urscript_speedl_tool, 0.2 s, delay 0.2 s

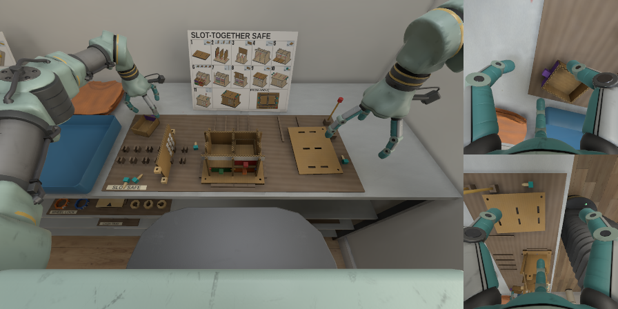R 334 362 323, 0 100 0, -50 0 -86, 134, tips 0 -75 147, 65 37 147, -65 37 147. L -332 491 581, 4 99 10, 67 5 -74, 94, tips 0 55 147, 48 -27 147, -47 -28 147. Base. Head 0 54. Camera 559, 0 82 58, 100 0 0

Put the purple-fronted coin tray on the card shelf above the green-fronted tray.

speedl(in_tool([0.000, 0.000, 0.000, 0.00, 0.00, 0.00]), a=5) # right
rq_move(15) # right
set_thumb([0.000, 0.000, 0.000]) # right
set_index([0.000, 0.000, 0.000]) # right
set_middle([0.000, 0.000, 0.000]) # right
speedl(in_tool([-0.010, 0.006, 0.073, 0.00, 0.00, 0.00]), a=5) # left
rq_move(86) # left
set_thumb([0.000, 0.000, 0.000]) # left
set_index([0.000, 0.000, 0.000]) # left
set_middle([0.000, 0.000, 0.000]) # left
set_base([0.000, 0.000, 0.00])
set_head([0.00, 0.00])
